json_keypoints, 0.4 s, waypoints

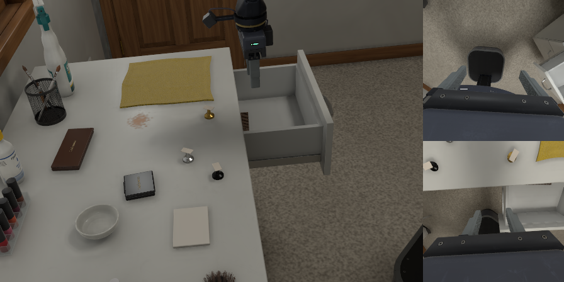R 388 -544 900, -1 0 -100, -69 -73 0, 50. L 371 -71 1051, 0 0 -100, 0 -100 0, 110. Camera 1157 100 1473, -55 -58 -60, -67 73 -9
{"right": {"points": [388.8, -543.8, 1019.9, 412.2, -518.1, 899.8, 364.0, -569.0, 900.0]}, "left": {"points": [370.6, -71.0, 1170.8, 370.5, -135.8, 1050.7, 370.5, -5.8, 1050.9]}}

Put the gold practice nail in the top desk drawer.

{"right": {"points": [418.7, -646.9, 973.6, 451.2, -633.7, 853.6, 385.6, -658.5, 853.6]}, "left": {"points": [371.0, -70.9, 1171.0, 370.9, -135.8, 1050.9, 370.9, -5.8, 1051.1]}}
